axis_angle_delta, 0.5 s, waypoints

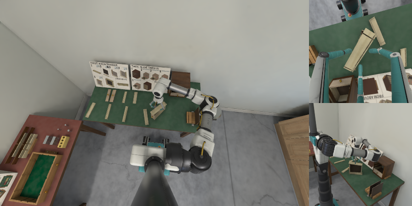R 431 17 190, -3 -1 -100, 68 73 -3, 64, tips 0 -39 200, 33 19 199, -33 19 200. Base. Camera 37 1 1182, 39 5 -92, 12 -99 0

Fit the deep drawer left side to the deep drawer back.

position: -6.9 9.6 4.2; rotation: 0.75 0.53 -0.40 30.7; gripper: 6.4; thumb: 0.0 0.0 0.0; index: 0.0 0.0 -0.1; middle: 0.1 0.0 -0.1
base: 0.0 0.0 0.0
